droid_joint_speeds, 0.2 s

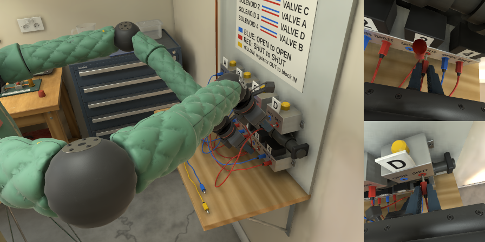R joints 109 46 -114 98 -112 52 -116, 955 -257 230, 64 6 -77, 1 -100 -8, 13. L joints 97 7 -115 80 57 -55 94, 954 -162 66, 64 -8 -77, 0 -99 10, 13. Torso joints 644. Base. Camera 519 -927 757, 20 82 -54, 96 -29 -7

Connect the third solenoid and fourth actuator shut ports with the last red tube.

[-0.02, -0.03, 0.00, -0.07, 0.02, -0.02, -0.03, 1.00, 0.00, -0.02, -0.03, -0.07, 0.03, 0.05, -0.03, 1.00, 0.007, 0.000, 0.000, 0.00]
